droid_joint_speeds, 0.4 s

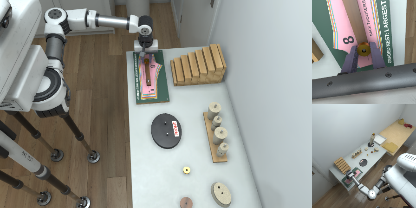R joints -106 97 95 104 84 84 85, 529 408 56, 0 0 -100, -99 -14 0, 27. Torso joints 614. Base. Camera 639 -430 1010, -4 52 -85, 100 8 1

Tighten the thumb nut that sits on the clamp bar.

[0.00, -0.05, -0.04, 0.00, 0.05, 0.04, 2.10, 1.00, 0.000, 0.000, 0.000, 0.000]
